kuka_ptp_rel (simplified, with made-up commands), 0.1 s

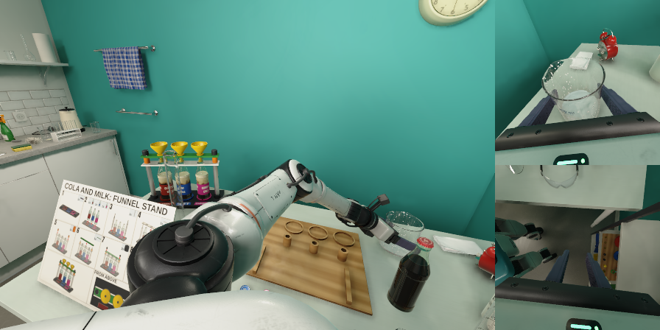R joints 125 58 -113 127 106 -74 11, 377 -190 197, 12 17 -98, 81 -59 0, 42. L joints 84 52 -132 46 -134 -16 -113, 712 550 45, 87 -4 -50, -4 -100 0, 102. Torso joints 397. Base. Head 80 23. Camera 86 91 552, 16 91 -39, 98 -17 0

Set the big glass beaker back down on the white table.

L: GRIP(91.8)
